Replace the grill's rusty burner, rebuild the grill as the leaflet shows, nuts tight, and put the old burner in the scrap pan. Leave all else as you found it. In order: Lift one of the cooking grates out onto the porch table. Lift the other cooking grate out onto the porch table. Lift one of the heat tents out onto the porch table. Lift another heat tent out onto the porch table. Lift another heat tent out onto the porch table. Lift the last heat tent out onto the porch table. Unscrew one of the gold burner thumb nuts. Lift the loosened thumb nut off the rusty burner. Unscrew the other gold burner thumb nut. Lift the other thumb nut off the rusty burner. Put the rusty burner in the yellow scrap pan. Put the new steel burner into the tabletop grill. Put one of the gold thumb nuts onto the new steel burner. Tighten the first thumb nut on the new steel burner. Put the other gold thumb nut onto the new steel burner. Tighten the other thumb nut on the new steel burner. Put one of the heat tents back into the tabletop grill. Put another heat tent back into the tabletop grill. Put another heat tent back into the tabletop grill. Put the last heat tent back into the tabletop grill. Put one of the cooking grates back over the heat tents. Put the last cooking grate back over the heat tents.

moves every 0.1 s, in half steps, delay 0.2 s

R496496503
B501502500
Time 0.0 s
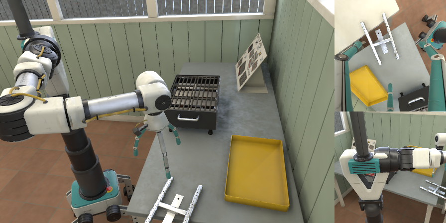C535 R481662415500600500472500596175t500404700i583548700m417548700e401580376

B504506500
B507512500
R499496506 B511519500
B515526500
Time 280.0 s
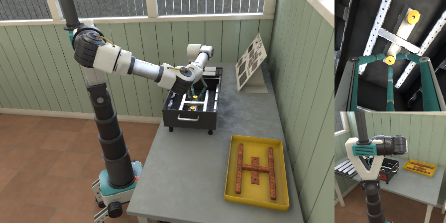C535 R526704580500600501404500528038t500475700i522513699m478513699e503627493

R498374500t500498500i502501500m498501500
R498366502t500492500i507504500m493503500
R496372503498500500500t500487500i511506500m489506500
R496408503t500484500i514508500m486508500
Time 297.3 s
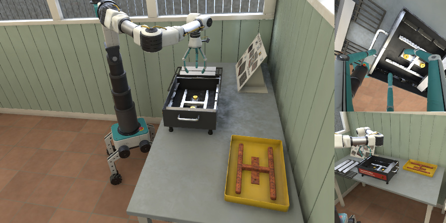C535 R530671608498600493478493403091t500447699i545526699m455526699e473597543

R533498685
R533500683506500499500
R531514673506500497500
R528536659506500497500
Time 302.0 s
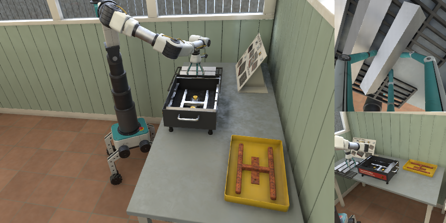C535 R536721667500600500478500402066t500453699i530520699m471520699e495628590

R498436502
R496410503
R498376502
R498350500500502500500
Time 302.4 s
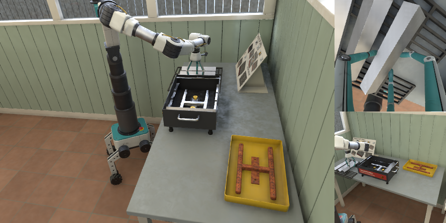C535 R536716667500600500478500402066t500452699i530519699m471519699e496626589

R497336496500510500500
R495338493500524500500
R495358483502550500500
R493382473502572502500
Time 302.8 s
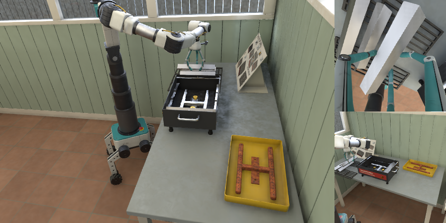C535 R536694667501600500476500403066t500452699i530519699m471519699e498618586

R495410460502588502500
R494432452502596502500
R494452446502598502500
R493464440502598502500e476486443
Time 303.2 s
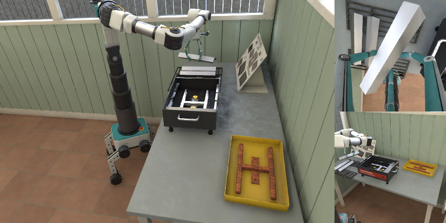C535 R535677662501600502442502418066t500452699i530519699m471519699e498611581

R493476436502600502500e471488440
R492484432502600502500
R492490432503600504500
R492494432503598504500
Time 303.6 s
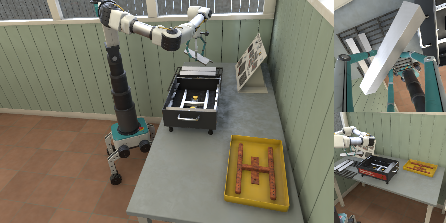C535 R535672653501600503409502459066t500452699i530519699m471519699e495609573

R492496432503598504500
R492496432503598504500
R492496430503600504500
R492496430503600504500
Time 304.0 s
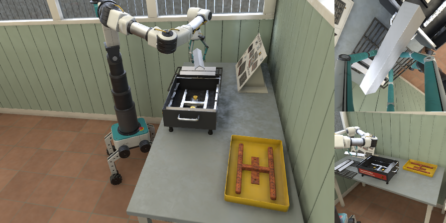C535 R534671644501600504400501504066t500452699i530519699m471519699e490608564

R492498430503600506500
R492496432503598506500
R492496432503598506500
R494494432503598506500
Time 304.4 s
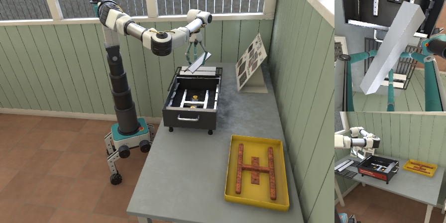C535 R533671631501600505420498559066t500452699i530519699m471519699e483607555

R492496430503600506500
R494496430503600506500
R491500424503598506500
R492504418503596506500
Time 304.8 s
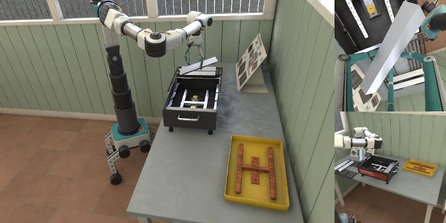C535 R533671621501600507461494592066t500452699i530519699m471519699e477605548

R490514412503582506500
R490526412503564504500
R492540434501540504500
R495546458
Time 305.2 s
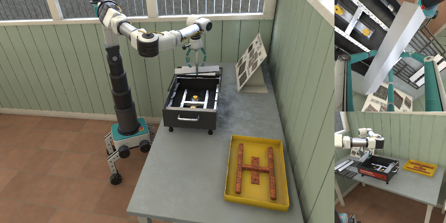C535 R532672610502600508504492600066t500452699i530519699m471519699e469602540

R497536482500508500500t500524497m502484498
R497520494
R496506501
hold
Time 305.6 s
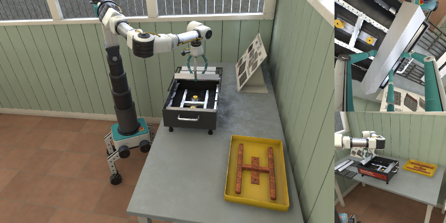C535 R531680601501600508522492597066t500452699i530519699m471519699e464600537

hold
hold
R496512503
R496530503
R496552501
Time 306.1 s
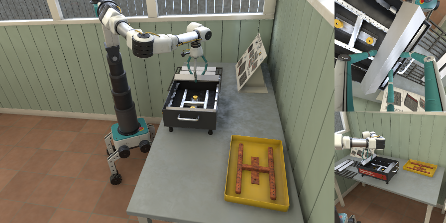C535 R531680601502600508522491597066t500452699i530519699m471519699e463600536

R498564500
R498562500
R498550502
R496538503
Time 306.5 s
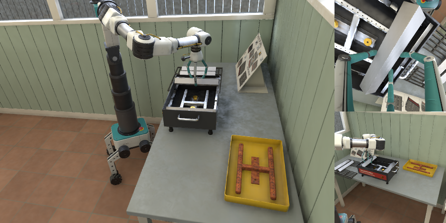C535 R531688601502600508522492597066t500452699i530519699m471519699e463602537

R496528503
R496518501
hold
hold
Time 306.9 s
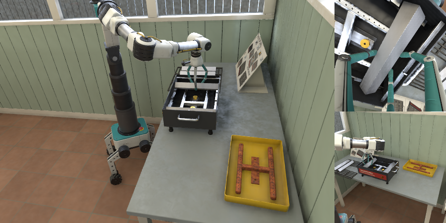C535 R531695601502600508522492597066t500452699i530519699m471519699e464605538

hold
R498498500502500500500t500518498i496492499m502488499
R498500500t500506500i499496500m501496500
R498500498504500499500t500499500i501500500m499500500
R498502498504500499500t500499500m499500500
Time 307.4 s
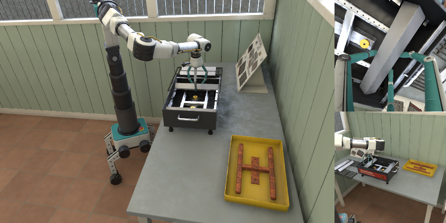C535 R531696601502600508522491597066t500452699i530519699m471519699e464605538

R496502499506500499500t500499500i502500500m498500500
R496502499t500498500i503500500m497500500
R496500499506500499500t500495500i508503500m492503500
Rt500495500i513505500m486505500
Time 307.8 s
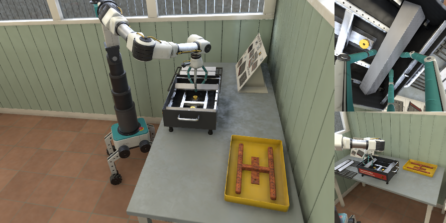C535 R531697601502599510521490597070t500450699i531521699m470521699e463605537

R498500500504500499500t500499500i513505500m486505500
R498496502t500502500i505502500m494502500
R498486502t500504500
R496472503t500504500i499499500m502500500
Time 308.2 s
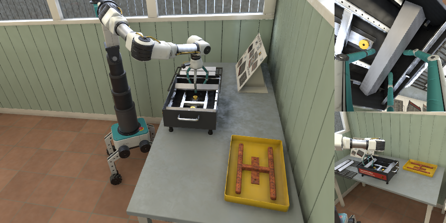C535 R531697600503599513521487597091t500445699i543525699m456525699e462604537

R496450503
R496430503
R498408502m500499500
R499394504500498500500t500498500i501501500m498501500
